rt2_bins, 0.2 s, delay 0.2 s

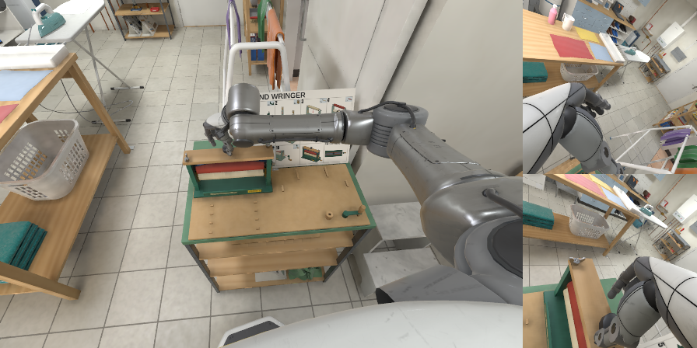R 676 -51 216, 0 -1 -100, 84 54 -1, 36, tips 12 12 135, 16 81 135, 7 47 80, -11 43 71. L 590 239 644, 61 -69 -39, -58 -72 37, 104, tips 9 10 133, 25 -112 135, 6 -113 135, -11 -113 131. Base. Head -17 52. Camera 127 -21 754, 59 -18 -79, -29 -96 0

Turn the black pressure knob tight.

0 127 127 128 128 128 128 212 129 130 127 128 128 128 128 128 128 128 128 128 128 128 128 128 128 128 0 128 128 128 128 128 128 128 128 128 128 128 128 128 128 128 128 128
